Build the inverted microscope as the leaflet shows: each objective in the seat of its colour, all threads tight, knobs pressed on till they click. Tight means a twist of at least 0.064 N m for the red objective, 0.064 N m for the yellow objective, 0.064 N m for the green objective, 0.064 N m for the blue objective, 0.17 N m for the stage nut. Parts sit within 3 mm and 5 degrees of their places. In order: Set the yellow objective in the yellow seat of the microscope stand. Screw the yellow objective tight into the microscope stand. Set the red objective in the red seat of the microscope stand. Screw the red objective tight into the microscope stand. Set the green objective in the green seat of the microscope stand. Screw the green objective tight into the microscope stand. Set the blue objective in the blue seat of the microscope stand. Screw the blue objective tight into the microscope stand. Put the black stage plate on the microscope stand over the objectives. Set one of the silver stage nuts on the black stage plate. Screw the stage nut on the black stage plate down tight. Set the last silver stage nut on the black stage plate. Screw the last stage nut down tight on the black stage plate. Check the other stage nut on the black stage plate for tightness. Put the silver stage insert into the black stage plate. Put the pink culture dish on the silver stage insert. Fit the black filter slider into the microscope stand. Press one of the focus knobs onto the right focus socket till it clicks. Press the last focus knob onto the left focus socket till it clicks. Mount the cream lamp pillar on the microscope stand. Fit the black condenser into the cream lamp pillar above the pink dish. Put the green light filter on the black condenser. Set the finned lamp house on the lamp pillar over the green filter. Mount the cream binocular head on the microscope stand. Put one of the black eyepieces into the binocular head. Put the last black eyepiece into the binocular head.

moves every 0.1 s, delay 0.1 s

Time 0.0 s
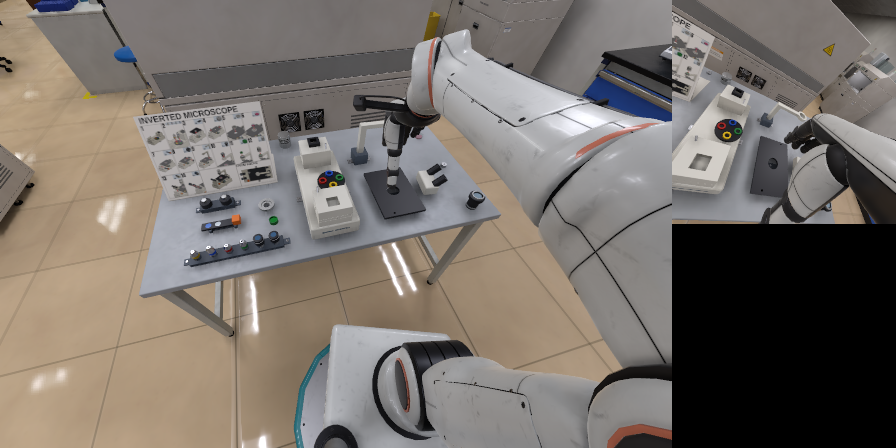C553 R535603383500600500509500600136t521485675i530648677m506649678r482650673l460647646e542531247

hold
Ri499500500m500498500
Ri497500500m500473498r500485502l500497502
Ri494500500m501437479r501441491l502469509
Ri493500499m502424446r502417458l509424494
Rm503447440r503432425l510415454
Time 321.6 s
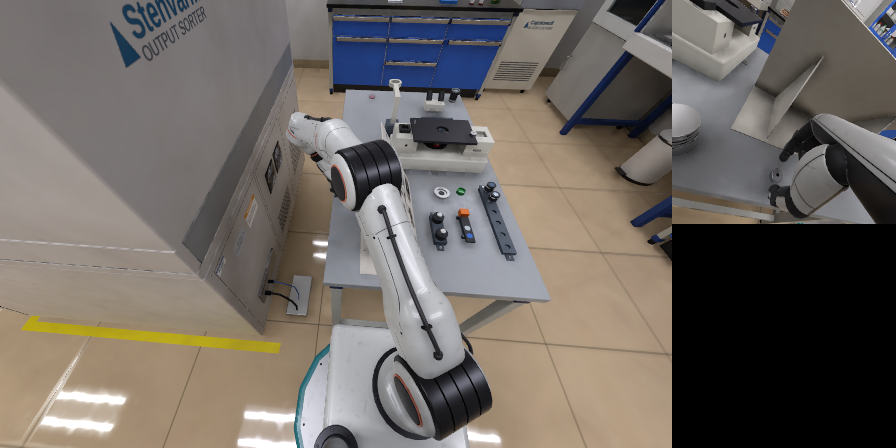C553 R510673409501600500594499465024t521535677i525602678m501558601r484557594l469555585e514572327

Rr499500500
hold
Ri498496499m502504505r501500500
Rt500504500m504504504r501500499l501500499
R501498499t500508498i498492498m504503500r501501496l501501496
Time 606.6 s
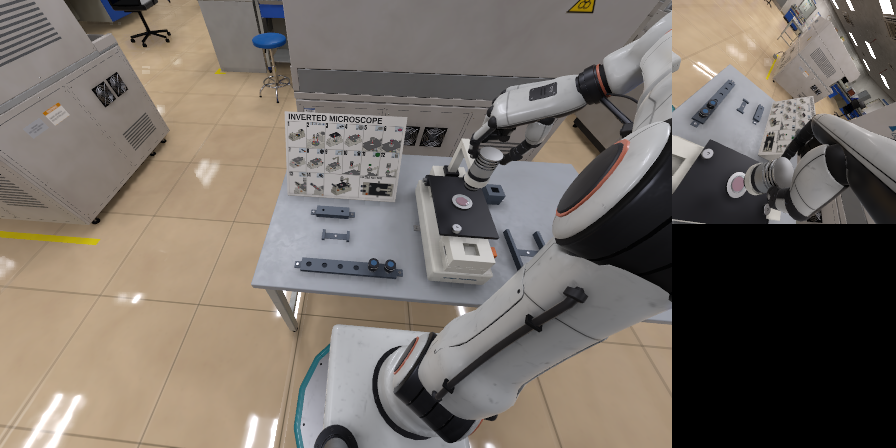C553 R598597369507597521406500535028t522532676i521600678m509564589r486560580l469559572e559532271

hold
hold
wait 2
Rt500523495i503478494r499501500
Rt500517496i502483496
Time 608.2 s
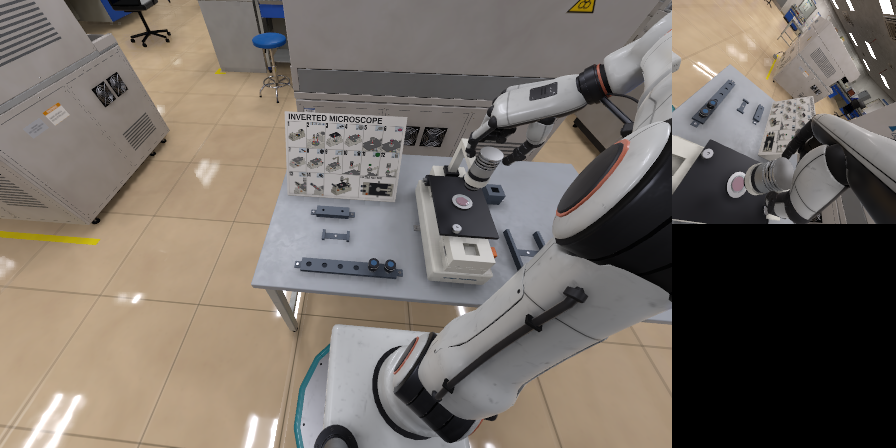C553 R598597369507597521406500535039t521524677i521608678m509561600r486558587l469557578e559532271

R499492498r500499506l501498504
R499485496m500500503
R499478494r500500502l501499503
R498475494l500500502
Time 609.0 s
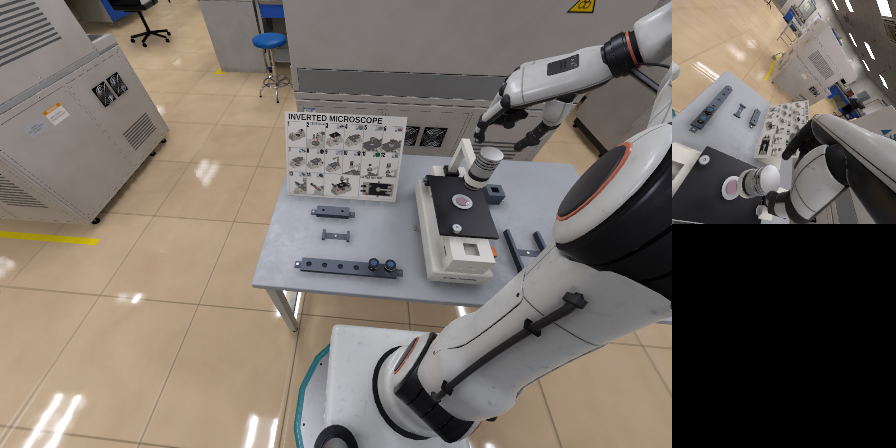C553 R597584367508597521406500535039t521525677i521609678m509561605r486557593l470555585e558532270

hold
hold
B500501500
B497507500
B493519500
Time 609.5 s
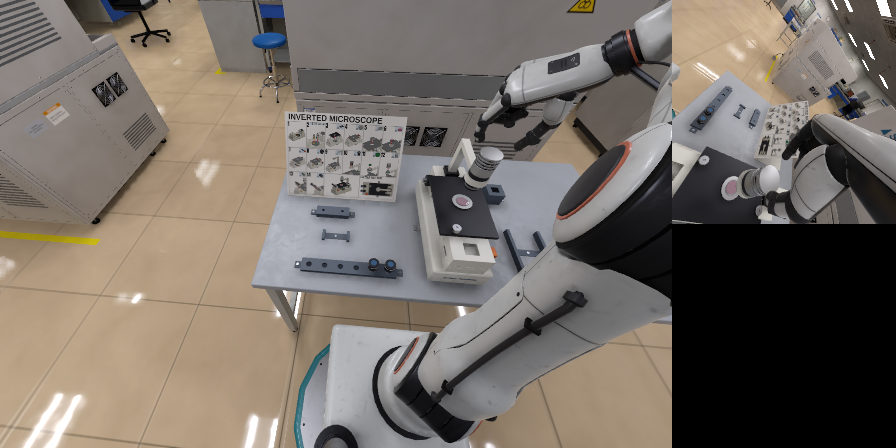C553 R597585368507597521406499535039t521525677i521609678m509561605r486557593l470555585e557532270

R498498498500500500500 B488533500
B484544500
B480551500
B479555500
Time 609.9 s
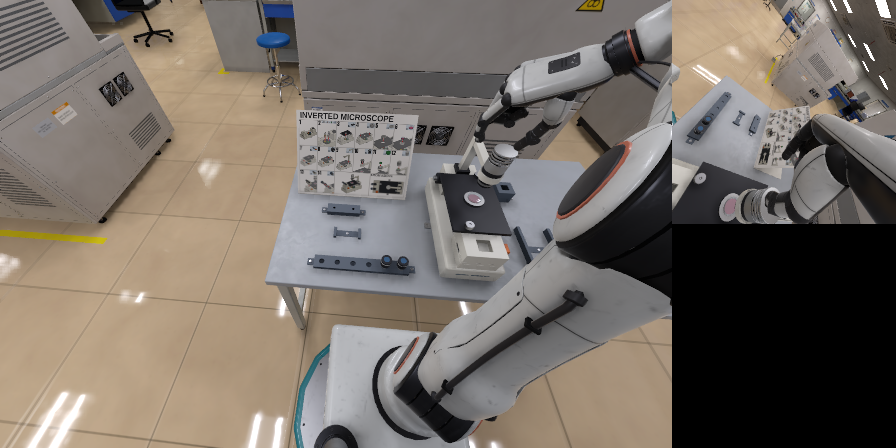C554 R592585370507598521406499534039t521525677i521609678m509561605r486557593l470555585e554533273

B479555500
B481551500
B484544500
B488533500
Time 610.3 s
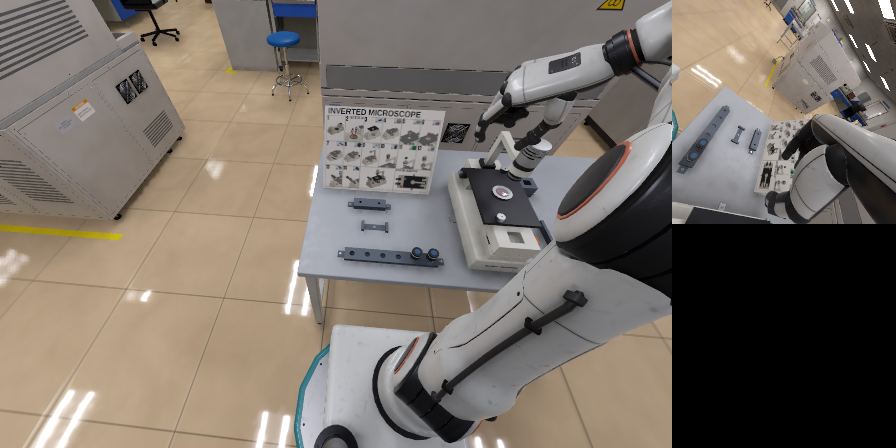C554 R592585369507597521406500535039t521525677i521609678m509561605r486557593l470555585e551533271

B493520500
hold
hold
hold
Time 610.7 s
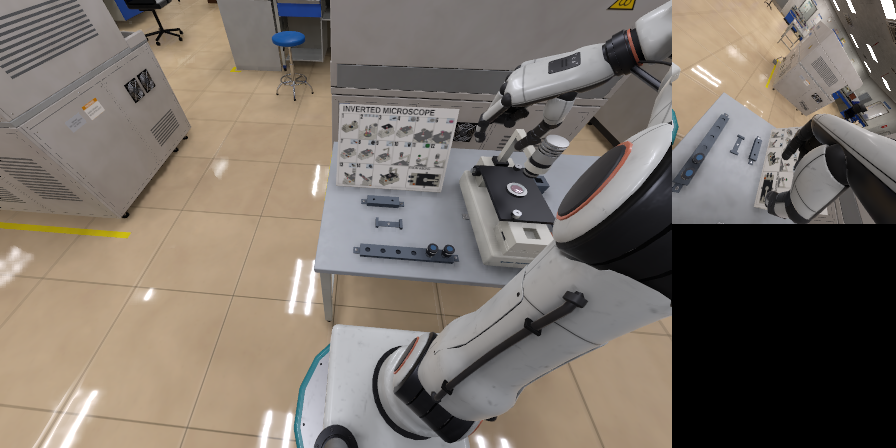C553 R596585373507597521406500534039t521525677i521609678m509561605r486557593l470555585e559533276

hold
hold
hold
Rt500494501i502508501m499500509
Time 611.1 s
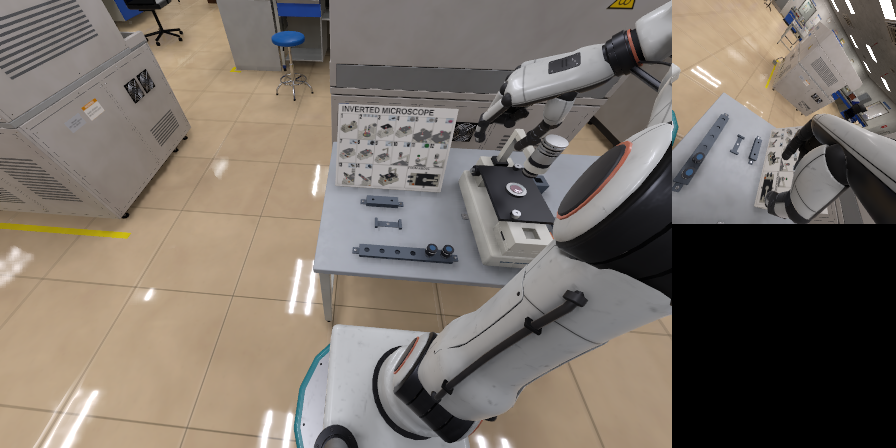C553 R595585373507598521406499534039t521525677i521609678m509561605r486557593l470555585e558533276

Rt500481502i505519502m498512538
Rt500471501i506533500m498549564
Rt500471498i506528498m499581557
Rt500479497i508514498m502571529
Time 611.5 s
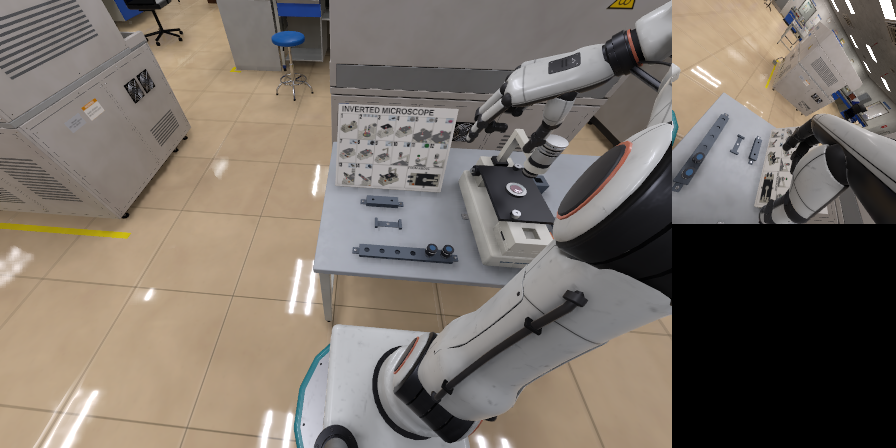C553 R595585373507598521406499534109t521495678i527642679m507609673r486557593l470555585e558533276

Ri506507498m502535504
Rm502512499
hold
R502499499t500503501i500494501m500494501
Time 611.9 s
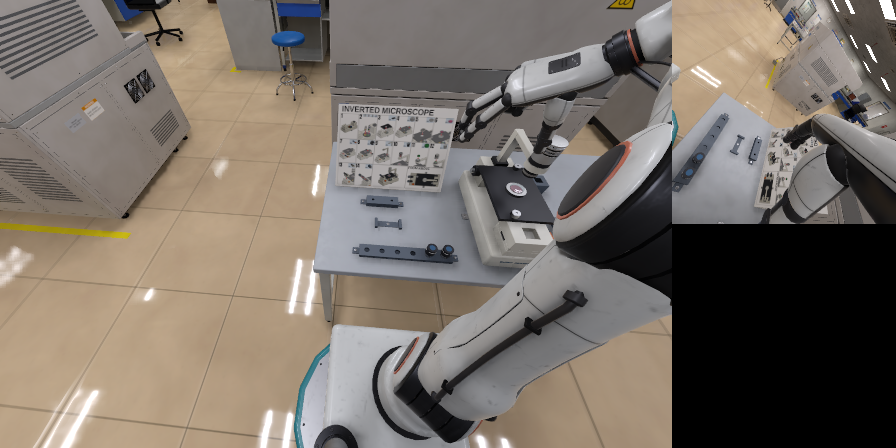C553 R595585373507598521406499534136t521485675i533649677m509648678r486557593l470555585e558533276

R507496499t500509501i500488501m500488500
R517493498500501500500t500508501i500493501m500489500
R532495497500502500500t500505500i500496500
R546497496501505499500t500504500i500497500
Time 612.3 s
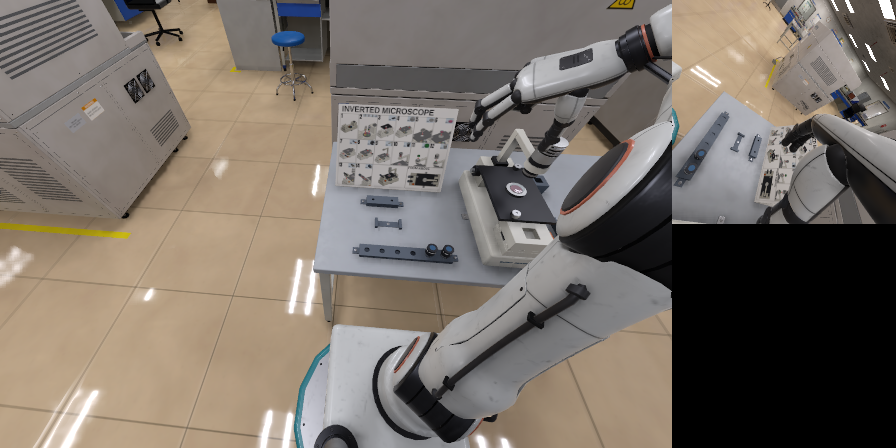C553 R603583373507597521406499535122t521494677i533639678m509636678r486557593l470555585e562534278

R556495496502509499500t500503501i500499500m500498500
R560490495503513499500t500501500m500499500
R561486495503517497500t500504500i500499500m500498500
R560484495503520496500t500512501i500493501m500494500r500501497l501500497
